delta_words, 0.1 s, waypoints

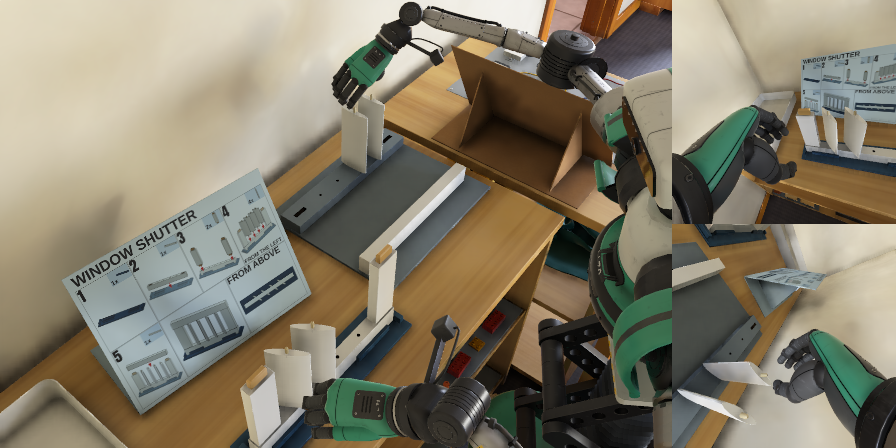R 37 927 1272, -35 90 24, -58 -1 -81, 26, tips 12 26 124, 21 67 126, 4 67 126, -13 70 122, -27 73 109. L 8 867 477, -15 92 36, 98 19 -9, 44, tips 12 -17 124, 21 -76 126, 4 -77 125, -12 -77 121, -28 -79 109. Base. Camera 1174, 0 72 69, 100 0 0

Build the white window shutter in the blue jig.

R right 1 down 1 away 6 tipaway 0 open 1t499499500i500500500m500501500l500500500 L near 1 tipaway 0 open 1t500501500i500500500m499500500r500501500l501500500 B500500500
